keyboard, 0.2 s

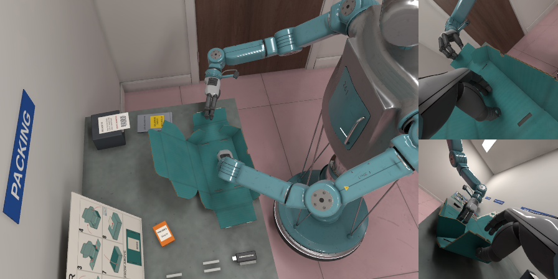R -15 1121 851, -12 77 -63, -14 -64 -76, 44, tips 15 17 124, 21 76 125, 4 76 125. L 34 1194 649, -5 100 -1, 18 0 -98, 42, tips 15 -18 124, 21 -75 125, 4 -75 125. Base. Camera 1211, -2 84 55, 100 2 0

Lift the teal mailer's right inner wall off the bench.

R> d7 r18 s29 i4 l1 x2 L> x1
